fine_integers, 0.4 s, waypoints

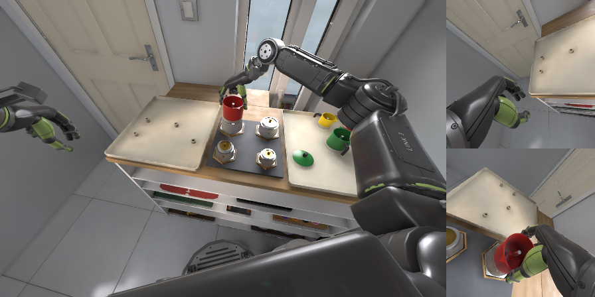R 609 -166 145, -1 -1 -100, 58 82 -1, 87, tips 15 -5 125, 24 98 125, 6 97 126, -10 41 64, -21 40 58. L 445 334 204, 1 -1 -100, -99 -17 -1, 31, tips 16 -24 124, 23 -69 125, 6 -70 125, -10 -40 66, -21 -39 59. Base. Camera 98 -15 501, 62 -13 -77, -20 -98 0
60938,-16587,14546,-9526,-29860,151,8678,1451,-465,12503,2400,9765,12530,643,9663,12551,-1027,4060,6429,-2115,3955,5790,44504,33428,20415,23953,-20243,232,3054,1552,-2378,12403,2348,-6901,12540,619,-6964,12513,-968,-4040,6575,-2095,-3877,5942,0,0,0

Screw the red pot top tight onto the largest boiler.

60944,-16542,14320,-19342,-24663,149,7066,1541,946,12730,2303,8566,12632,640,8662,12502,-1023,4058,6015,-2057,3973,5513,44560,33471,20394,23962,-20246,228,3036,1550,-2390,12403,2349,-6895,12542,616,-6955,12512,-976,-4004,6532,-2063,-3879,5942,3,-6,4
